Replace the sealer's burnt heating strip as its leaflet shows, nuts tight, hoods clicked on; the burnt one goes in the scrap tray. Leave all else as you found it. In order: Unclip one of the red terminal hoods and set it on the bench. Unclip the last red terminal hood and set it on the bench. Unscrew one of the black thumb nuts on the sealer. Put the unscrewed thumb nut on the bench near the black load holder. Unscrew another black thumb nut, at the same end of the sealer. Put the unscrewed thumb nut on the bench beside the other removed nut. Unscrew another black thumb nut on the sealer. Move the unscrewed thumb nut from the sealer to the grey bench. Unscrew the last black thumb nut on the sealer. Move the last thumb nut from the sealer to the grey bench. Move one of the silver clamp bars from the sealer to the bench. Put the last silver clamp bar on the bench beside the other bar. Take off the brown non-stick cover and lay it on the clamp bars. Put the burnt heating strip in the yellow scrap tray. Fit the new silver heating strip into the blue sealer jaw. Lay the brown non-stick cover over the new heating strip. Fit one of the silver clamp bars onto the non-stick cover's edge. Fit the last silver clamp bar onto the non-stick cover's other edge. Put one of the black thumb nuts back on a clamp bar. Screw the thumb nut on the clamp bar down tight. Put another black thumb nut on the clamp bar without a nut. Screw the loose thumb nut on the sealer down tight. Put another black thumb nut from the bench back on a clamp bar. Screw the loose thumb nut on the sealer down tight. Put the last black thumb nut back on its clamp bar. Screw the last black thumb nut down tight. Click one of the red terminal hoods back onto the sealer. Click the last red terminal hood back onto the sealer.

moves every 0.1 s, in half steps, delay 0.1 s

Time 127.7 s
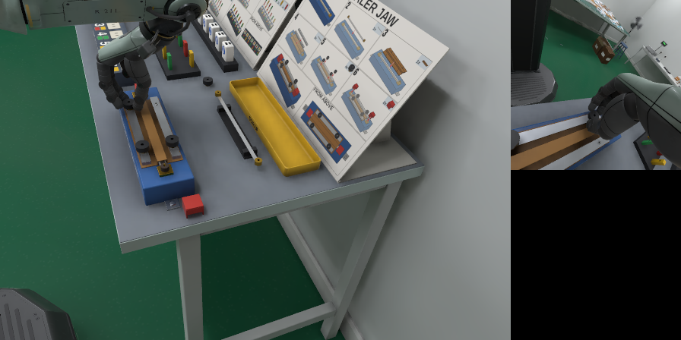C543 R443619428500600500407500538019t520537648i532574650m509577650r487551568e398546384

Rt500497500i500503499
Rt500498500i500502500m500502500r500500501
Ri500502501m500500501r500498506
R499500498500524500500t500499501r500499506
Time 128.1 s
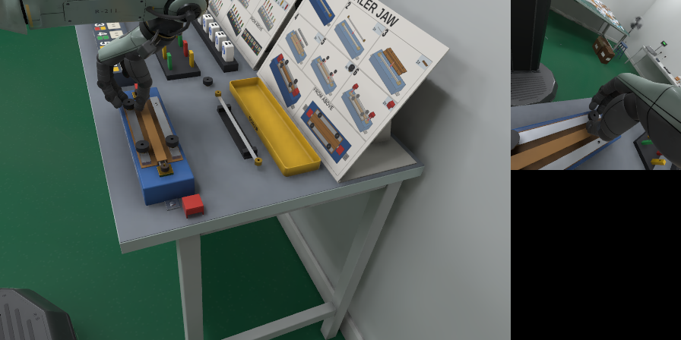C543 R443619428500600500407500538024t520535648i531578650m509579649r487551568e398546384

R499500498500558500500r500499506
R498502497500580500500i499500500r500499506
R498500497500586500500r500499505
R496500498502588499500r500499504
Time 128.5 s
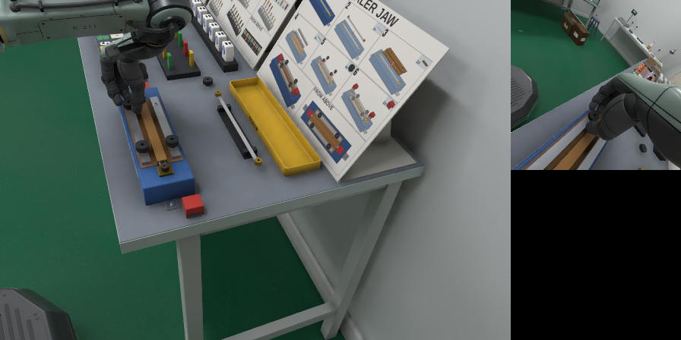C543 R443619427500600499434500575026t519534649i531579650m509579650r487549577e390552378

R497502499502588499500
R497502499502584499500
R497500499502582499500
R497500499502578499500
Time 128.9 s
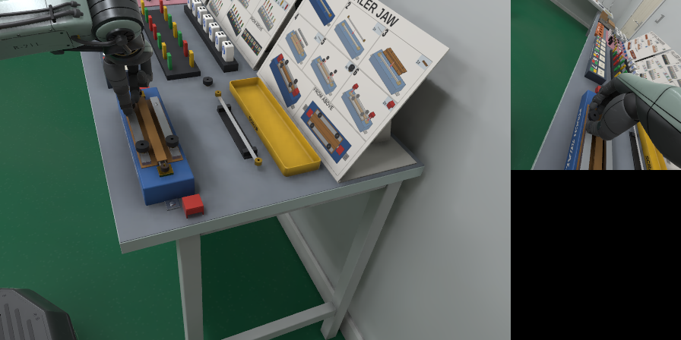C543 R443619427499600500494500600026t519534649i530579650m509579650r487548579e372560369

R498500501499574498500
R498500501499568498500
R498500501501562497500
R498502501501558497500
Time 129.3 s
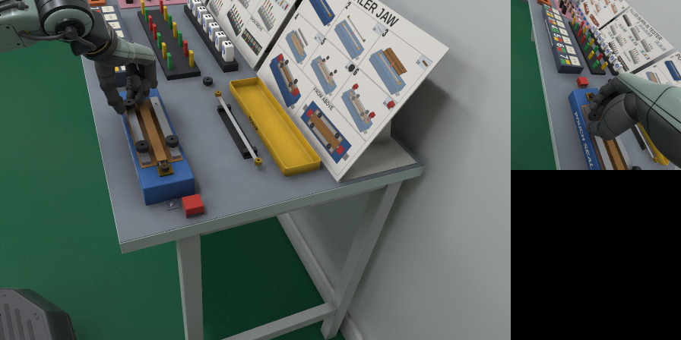C543 R442619427499600500547501588026t519534649i530579650m509579650r487548579e356563364

R500500500501554497500
R500500500499550498500
R498500501500548500500
R498502501500548500500
